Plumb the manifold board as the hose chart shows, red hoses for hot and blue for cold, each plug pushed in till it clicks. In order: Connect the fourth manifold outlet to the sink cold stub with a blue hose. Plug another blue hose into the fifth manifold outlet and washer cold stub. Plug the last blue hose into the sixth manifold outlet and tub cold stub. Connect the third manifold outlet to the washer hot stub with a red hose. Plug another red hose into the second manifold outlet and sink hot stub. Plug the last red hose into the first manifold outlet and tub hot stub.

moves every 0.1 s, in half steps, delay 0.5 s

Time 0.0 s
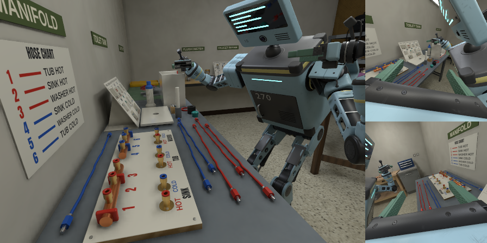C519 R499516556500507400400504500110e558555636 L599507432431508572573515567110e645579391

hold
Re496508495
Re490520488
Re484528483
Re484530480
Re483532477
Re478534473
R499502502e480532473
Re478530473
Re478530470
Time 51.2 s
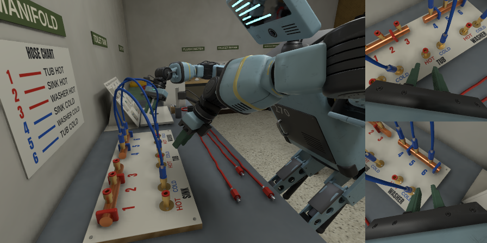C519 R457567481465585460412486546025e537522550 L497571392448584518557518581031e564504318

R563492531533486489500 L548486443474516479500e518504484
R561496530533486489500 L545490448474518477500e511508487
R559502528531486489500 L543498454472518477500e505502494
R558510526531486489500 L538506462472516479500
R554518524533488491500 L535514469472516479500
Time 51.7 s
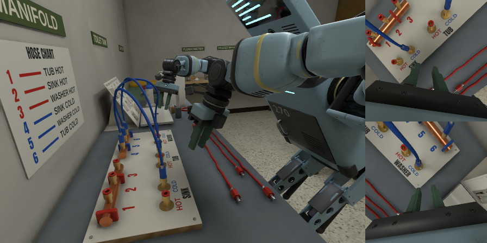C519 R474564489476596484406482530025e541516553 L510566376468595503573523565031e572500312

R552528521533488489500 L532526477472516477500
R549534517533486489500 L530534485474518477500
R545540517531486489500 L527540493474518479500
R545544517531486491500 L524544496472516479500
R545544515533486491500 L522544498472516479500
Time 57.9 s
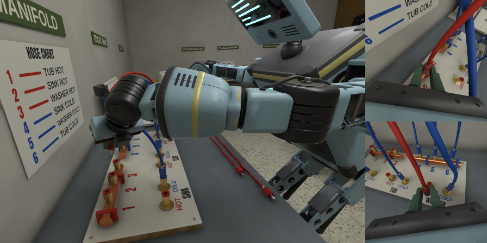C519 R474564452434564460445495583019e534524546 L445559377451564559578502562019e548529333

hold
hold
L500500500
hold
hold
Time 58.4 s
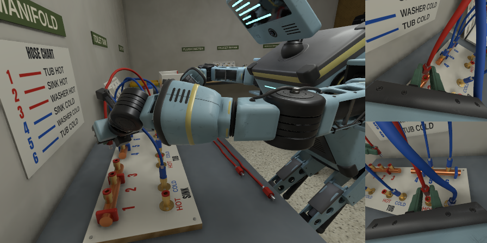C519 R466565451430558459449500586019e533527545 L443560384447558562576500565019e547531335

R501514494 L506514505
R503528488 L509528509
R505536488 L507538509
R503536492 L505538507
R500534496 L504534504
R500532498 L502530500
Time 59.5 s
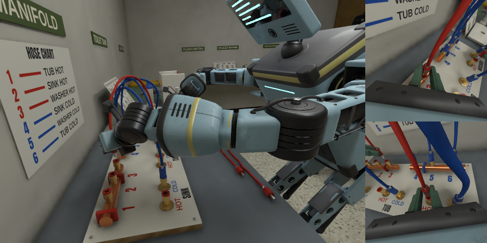C519 R466575449430558459449500586019e531533543 L444570386447557563576500565019e549536333

R498530500 L498534500
R498536500 L498542500
R496540500 L498548500
R496546500 L498554500
R496544500 L498554500
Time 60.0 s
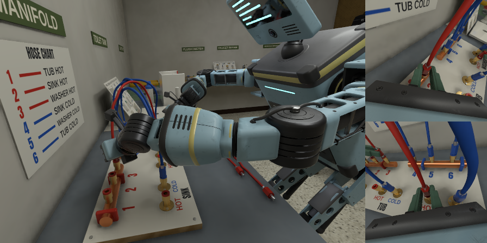C519 R467579449429557458449500586019e531535543 L444574386446556563576501565019e549540334

R496546500 L498556500
hold
hold
R496528500 L498532500e498492504
R496512500 L498512500
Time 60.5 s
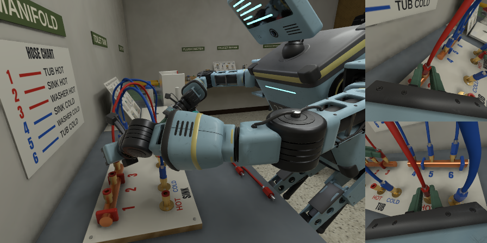C519 R467580449428555458449499586019e531536543 L444575386445554564576501565019e549541334

R498502500 L498504500
R498496500 L500498500
R498494500e498488498
Re498488498
hold
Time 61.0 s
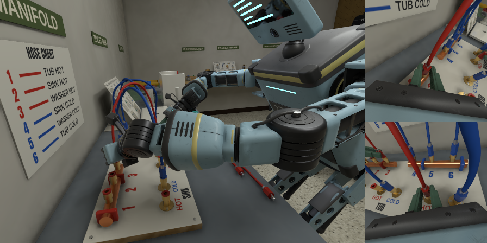C519 R467580449428555458449499586019e532536543 L444575386445554564576501565019e549539334

hold
hold
hold
R502500500500500500500
hold
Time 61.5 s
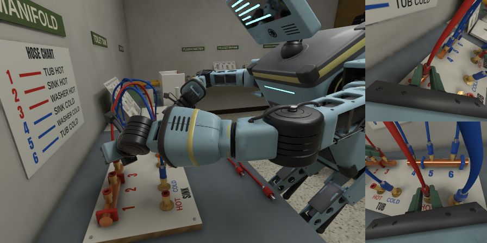C519 R467580449430558459449500586019e531534543 L444575386447557563576500565019e548538334

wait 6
R500500500500500500512 L500498498500500500512
hold
hold
hold
R506500503 L504502496
R527492515500502502500 L520496478
R544484527500500500500 L535492453498502498500
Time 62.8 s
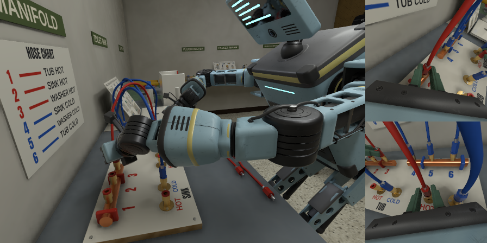C519 R467580449430558459449500586031e531534543 L444575386447557563576500565031e548538334

R544480525508494497500 L540492424491506493500
R534478518519488492500 L541494410483510486500
R530480519527482487500e507450509 L549500413478512482500
R531480527530480485500e511446511 L562508428474512481500
R540480540532480485500 L579514454470512483500
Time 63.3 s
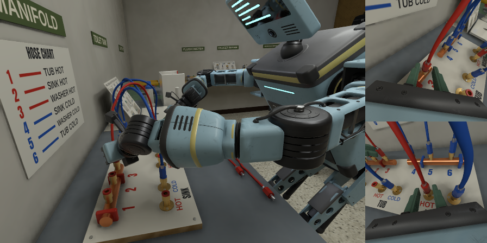C519 R473578452430559459449499586031e534534546 L449574379448559562577500564031e552537328

R547482551532480485500 L591518477470510483500
R548484557532480485500 L596524490470508483500e542460458
R548484559532480485500 L597524492470508483500
R548484557532480485500 L597524492469508485500
R548486557532480483500 L598526490469508485500
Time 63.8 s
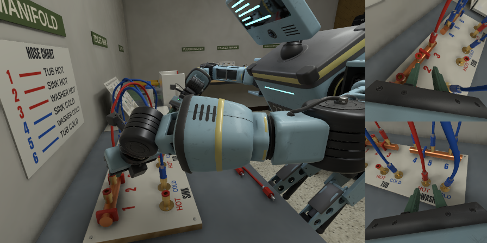C519 R482572460444575466435485574031e538523551 L466575361465579551583502555031e559530317

R548482559532482485500 L597522492470508483500
R548482561532482485500 L597520492470508483500
R548482561532480485500 L597520492467508485500
R546484559532480485500e519484510 L597520492467508485500e517476492
R545490555532482485500 L593518493470508483500e510476497
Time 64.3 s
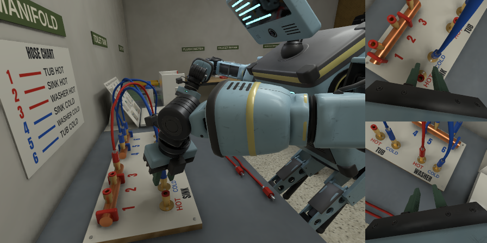C519 R495567476460590481420477555031e545517557 L492581358479594528587505548031e570522307

R543498549534482485500 L587514495469510485500e504478502
R542508542534480485500 L582510500469510485500
R541516534532480485500 L578508504471508485500
R537524528532480485500 L572502507471510487500
R536534522532482485500 L567500509471510487500
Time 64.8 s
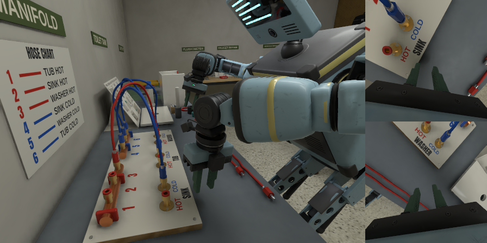C519 R508563491474597502409475533031e551513561 L518586356494600501591505540031e576516304

R534540518532482485500 L561498512471510489500
R533542513532482485500e467494470 L557496514473510489500e464476537
R533544511532480485500e463496468 L557494516473510489500
R533544511530480485500e462502462 L557494516473510489500
R531542511528482485500 L555496514473510489500
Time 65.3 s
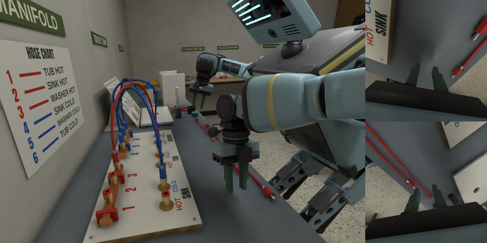C519 R518569499484596525403481511031e549513559 L536587357503597476595504531031e573512307

R527536509525484489500 L549494513477508490500
R519526506519488492500 L537496510483506492500
R514516503511494495500 L522498504490504495500
R506508503506498497500 L512500503494502497500
R504504500 L506500503
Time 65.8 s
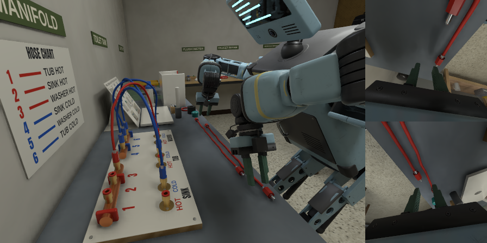C519 R526580502490587548401494490031e539513550 L551586360508587452598502521031e563507318

hold
R500502500500498500500
hold
R500500500
hold
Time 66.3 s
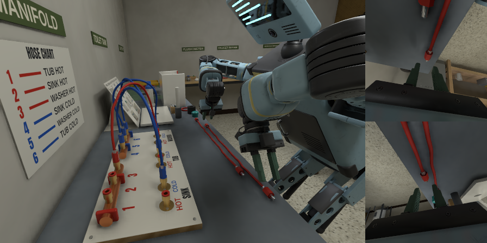C519 R530584503491582557401500484031e535515545 L557585362510582444598500517031e559506323

hold
R502518502 L500518498
R504536502 L500534498
R504542502 L498540498
R502538500 L498538500
R502534500500498500500 L500534500
R500526500 L500526500
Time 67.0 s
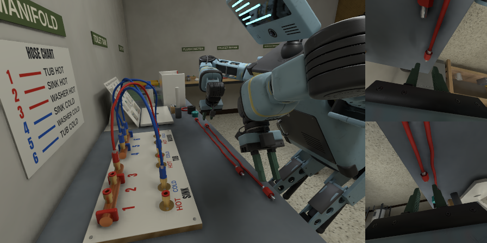C519 R530585503490582557402500483031e534516545 L557585362510582444598500518031e558507323

R500514500 L500514500
hold
R500502500500500500469 L500502500500500500469
hold
hold
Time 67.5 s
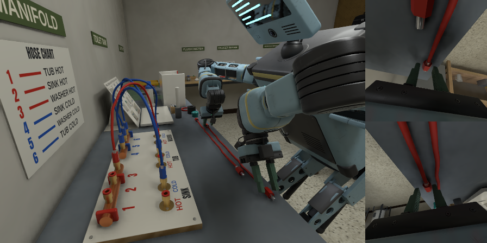C519 R530595504490582557402500482031e533521544 L557595362510582444598500518031e556514324

hold
hold
hold
R486482497490504503500e512482519 L480482498510498505500e520478482
R475460491479510506500 L462460498519496510500
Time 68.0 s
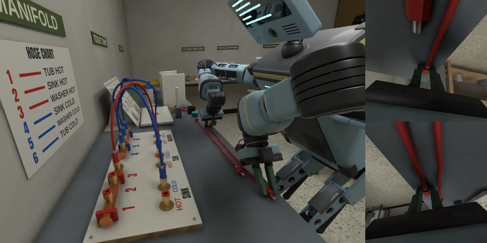C519 R531596504490582557402500482019e532522544 L557596362510582444598500518019e555514325

R467440487471512507500 L452442497525492513500
R463432486469514509500 L448432497529492513500
R459428486467514509500 L442428496531492515500
R459428486467514509500 L442428496531492515500
R459428484467516509500e541484530 L442428498533492515500e552484463
R460430480467516509500e534484524 L440428498533492515500e545488470
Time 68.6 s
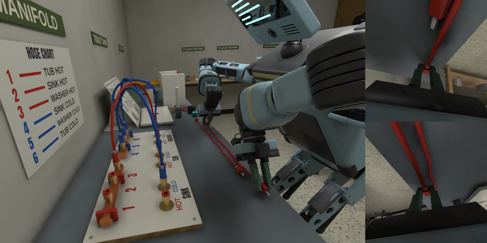C519 R526588502490588546401495488019e538517550 L550589361507588454598503521019e562509318

R461436466467514509500e519486512 L436434497531492515500e534496477
R465444450465514510500 L432442497531492515500e526502483
R469456427467512511500 L428454497529492513500e513506489
R473468407467512509500 L426464496529492513500e505512492
R479484393469510507500 L430480497525492513500e496514498
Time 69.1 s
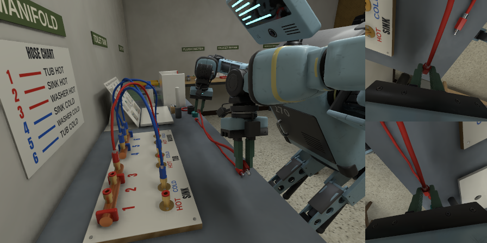C519 R515569498487597519401486505019e549513560 L535570361497598481595509530019e578504306

R485496388473508505500 L434492499521494510500e492510501
R490504384475508506500 L436498499519494510500
R492506385477508506500 L438498500517494510500
R492506385477506506500e452494435 L440500500517494510500
R491504387477506508500e457494433 L440500500517496510500
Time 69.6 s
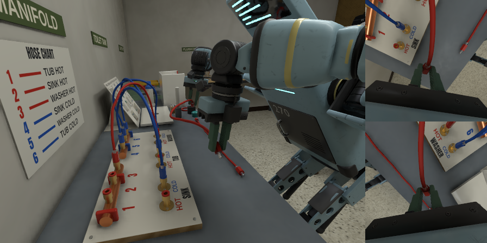C519 R507559477480598491404482521019e545509554 L516558360486599507591511540019e581506304

R491504389477506508500e461496434 L440500498517496510500
R492506385475506506500e461502430 L440498498517494510500
R491506387477506506500 L440500498517494508500
R491504387477508506500 L440498500517496508500
R491504387477508506500 L440498500517496510500
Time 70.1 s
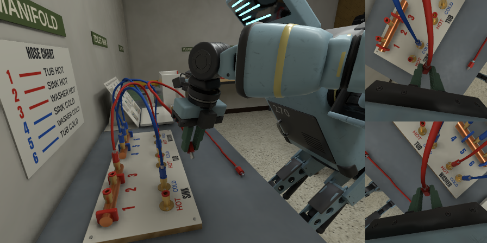C519 R505560443473592471407483532019e532506538 L497558360476594523588511547019e576510305

R489504386477506506500e474514419 L440498498517494510500
R489502386477506508500e478516415 L440498498517494510500
R489502388477508508500e482520416 L440498498517496510500
R491504389477508506500e487524414 L440498498517496510500
R489504388477508506500e491530413 L440500498517494508500
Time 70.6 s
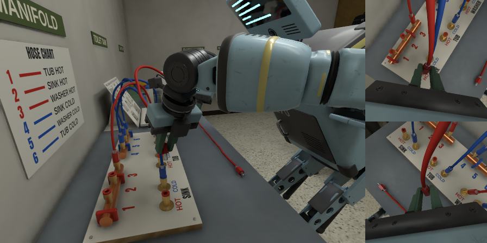C519 R503561413467583455410486541019e522508517 L481558360468587537585509553019e570514308

R485504388477508506500e495534413 L440500500519494508500
R479504391477508506500 L439500504519494510500
R467508394479512506500 L439502510519494510500
R454510403481514504500 L440504516521494510500
R442512418486514501500e518530423 L448508521521494510500
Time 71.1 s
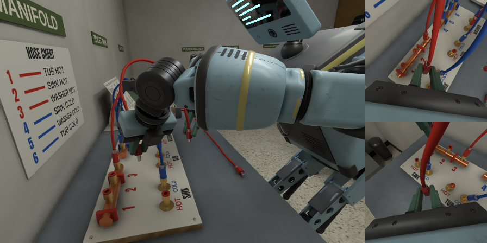C519 R501561385460571442413491549019e518514494 L467558359460579548582506557019e563520314

R438514435490514499500 L455512524519494510500
R450512457494512499500 L470508521515494510500
R466510476496510500500 L482506514510496505500
R479504490 L491500507
R488502497 L495502506502500502500
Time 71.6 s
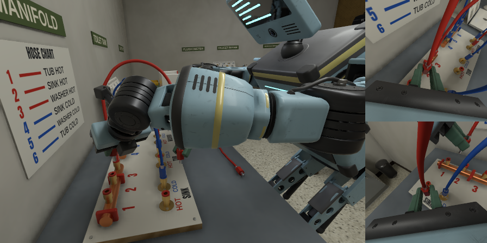C519 R491563358452560436419498558019e521524471 L451559362452565559578502562019e554527324

hold
R498500500
L500498500
hold
hold
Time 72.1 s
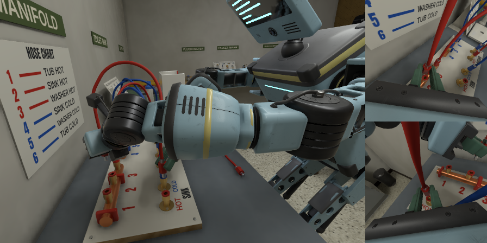C519 R483565352448558437423500564019e524527462 L446560366447557563576500564019e552531327

hold
R502514496 L506514505
R505528492 L509530509
R505536490 L509540509
R505536492 L506538505
R502532496 L502534502
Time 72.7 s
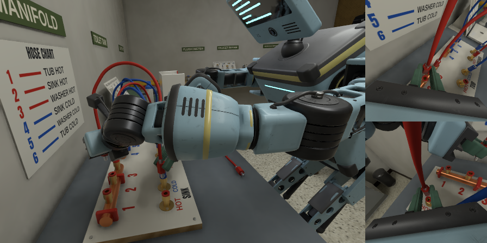C519 R483565351448558437423500564019e524527462 L446560366447557563576500564019e552531327

R500530500 L500530500
R500528502 L500530500
R500530500 L500528500
R500528500 L500522500
R498528498e501508494 L500528500
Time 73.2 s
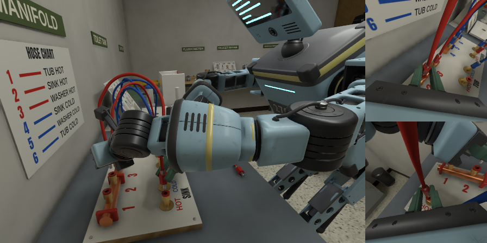C519 R484574350448558437423500563019e525532460 L447570368447557563576500564019e553536325

R498528498 L500534500
R498534498 L498540500
R498540498 L498540500
R498546498 L498548500497500494500
R498548498 L498556500
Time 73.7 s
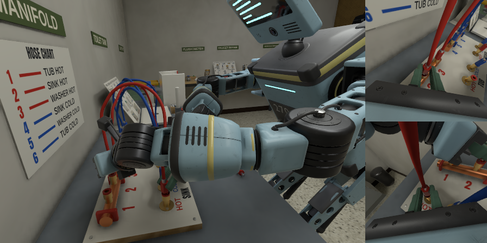C519 R484578350448557436423500563019e525536460 L448573368446556563576501565019e554539325

R496554498 L498562500
R496556498 L498564500
hold
R496556498507502491500
hold
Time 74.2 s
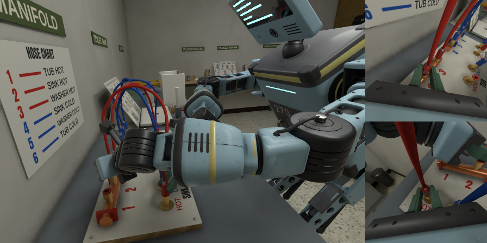C519 R484580350447554435423499563019e525537460 L448574368444554563576502565019e554541325

hold
hold
R496532498 L498532500
R496512498 L498512500
R498502500 L498504500e496478504
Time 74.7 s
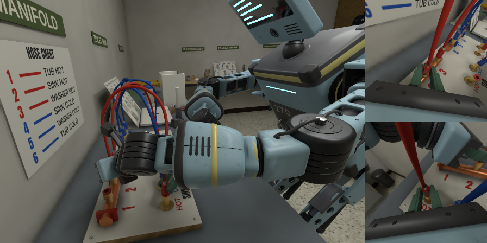C519 R484580350446553435423499564019e525538460 L448575368444553563576502565019e554542326

R498496500 L500498500
R498494500
L500496498
hold
hold
R500500500
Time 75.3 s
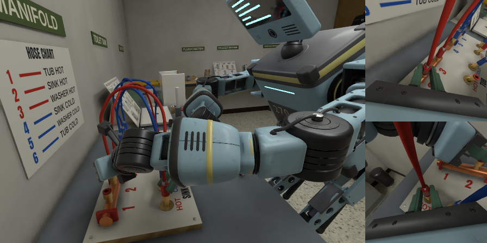C519 R484580350448557437423500564019e525536460 L447576368447557563576500565019e553539326

hold
hold
hold
hold
hold
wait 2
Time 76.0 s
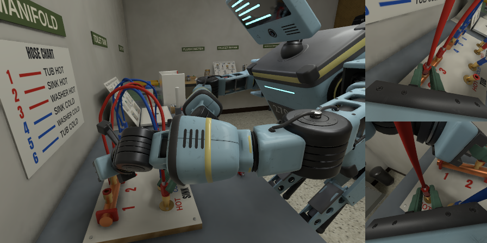C519 R484580350448558437423500564019e525536460 L447576368447558562576500565019e553539326

R500500500500500500512 L500496498500500502512
hold
L502500500500500500500
L502506502
R506500505 L504504496
R520492522 L520498478
R532486545 L537492455
R530486565506496501500 L553488433498502502500
R522490581510494497500 L562486420496506502500
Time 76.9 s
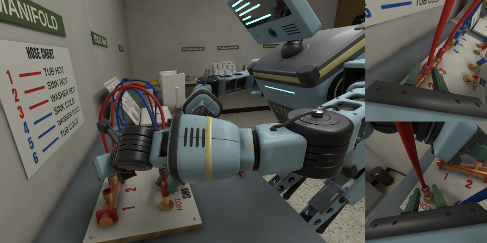C519 R484579350448558437423500564031e525536460 L447575368447557562576500565031e553539326

R515492588515494495500e480464580 L567484412494506501500
R513494594517494496500e484458579 L567484414492508501500
R512494600519492496500e488460581 L571486415490508501500
R513496606521490494500e493462584 L570488423488508499500
R513492612523490492500e501454591 L568488441484508496500
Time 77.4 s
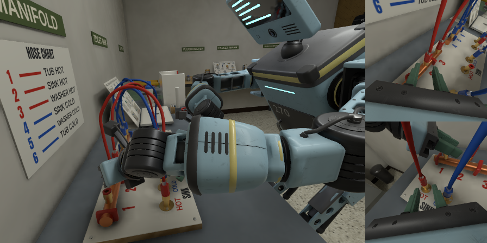C519 R490576365450561439422498562031e520533473 L460572352448558562578503563031e564538313

R514494616525488492500e505454585 L566496466481506490500
R516498616529486493500e512458584 L559506494477506486500e530476481
R516502618531486491500 L553510515474504483500
R514494616531486491500 L547504535470504481500
R518502616533486489500e523468571 L547518549468504477500
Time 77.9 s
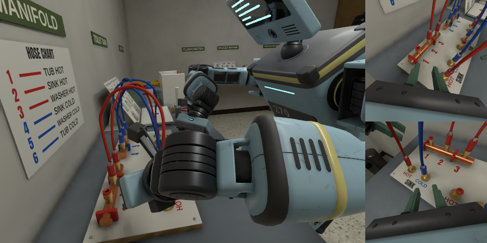C519 R494574393457573447417491555031e517522496 L478568333452566558582509557031e581534300

R518498616533486491500e526468563 L542516557468504477500
R517498614533486491500e528472561 L542516557468502477500
R516498616533486489500 L542514557468502477500
R516498616533486489500 L543512555468504477500
R516498616533486491500 L545512555468504479500
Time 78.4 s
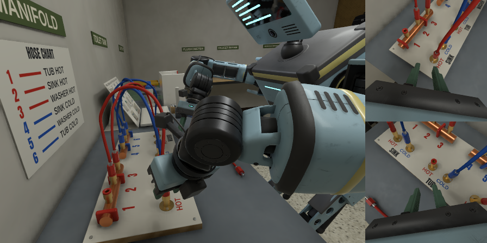C519 R497574421468587463411485542031e521512517 L491571339466584542585509552031e585527297

R516498616533486491500 L545512555468502479500
R518496616533486489500e535488552 L545510555468502477500
R516494616533486489500e536486546 L543510555468502477500
R514494616533486491500e536494546 L542510557466504476500
R514496616533486491500e536500544 L544510557466504476500
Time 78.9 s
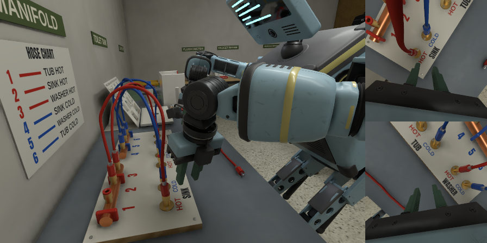C519 R502573451478596486405482526031e529508534 L502574353485598515588506547031e576520303

R514494618533486491500e540502546 L544508557468502477500
R516494616533486491500 L545508555470502479500
R516498618535486492500 L549508555468506479500
R518506616535486492500 L553510554470508481500e457474588
R520520615533486489500e540538544 L561514550471514485500e468468581
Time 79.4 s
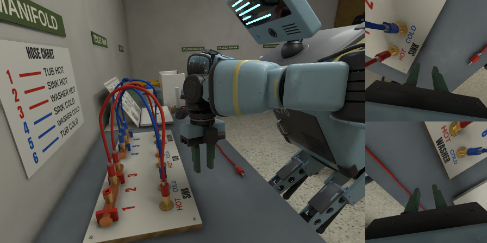C519 R506571485486598515401485507031e539507547 L515577369508598482590501544031e561513318

R525534609533486491500 L572518544475520489500e475482570
R526548595531488493500 L577524534481524494500e481498552
R522550577525490494500 L570522525488524499500e486502541
R517542550517494494500 L551518517494520501500e491502525
R511528529510496497500 L533512509496514502500e494502516
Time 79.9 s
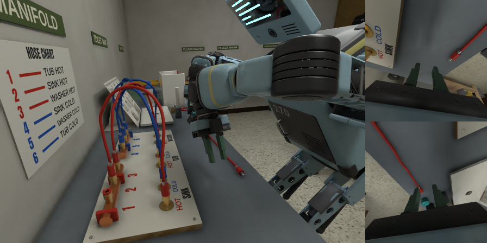C519 R511572513490591540401492492031e550512560 L528579382520588457593498538031e549508339

R507516515506498499500 L518506504e497502508
R503508508 L508502503500504500500e500498504
hold
hold
L500500500
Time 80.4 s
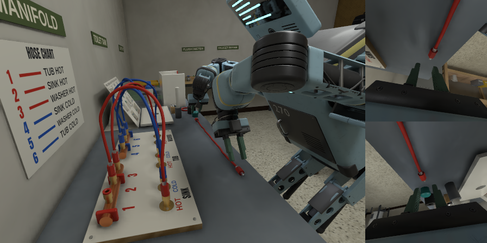C519 R516583531490582556401500483031e557520566 L544584388511582443598500519031e545508348

hold
hold
R500504500 L500504500
R500518498 L500518504
R502534498 L499534508
R500540498500498500500 L499540508
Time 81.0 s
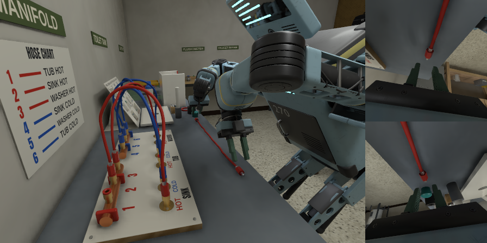C519 R516584532490582557401500483031e557521567 L545585388510582443598500518031e545508349

R500540498 L499540506
R500534498 L498534502
R500526498 L500526500
R500514500 L500514500
hold
L500502500
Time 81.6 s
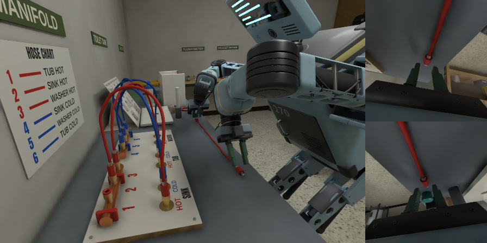C519 R517592531490582557402500482031e555523566 L545593390510582443598500518031e543513352

R500500500500500500469 L500502500500500500469
hold
hold
hold
hold
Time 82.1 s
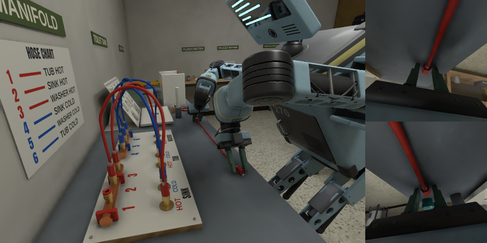C519 R517596531490582556402500482031e554524565 L545596390510582443598500518031e543515352

hold
R492482497492506503500 L476480498510498505500
R484460494483512508500 L452456495517494512500
R479442490475516511500 L437434492525490515500
R475436489471518513500 L430426493527490515500e532456441
R471432489468520515500 L422422492528488517500e534460445
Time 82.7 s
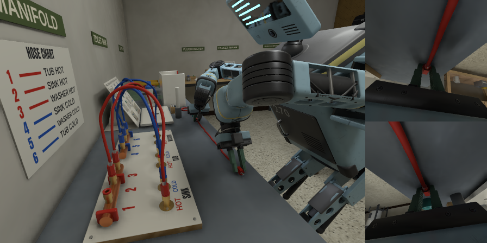C519 R517596531490582557402500482019e554524565 L545596390510582443598500518019e543515352

R471432489468520515500 L422422492528488517500e533468451
R471434487470520515500 L424422492528490517500
R471432485470520515500 L424422492528490517500
R472436477470520515500 L429430487528490517500
R473444465468518515500e502502502 L434438481526490517500
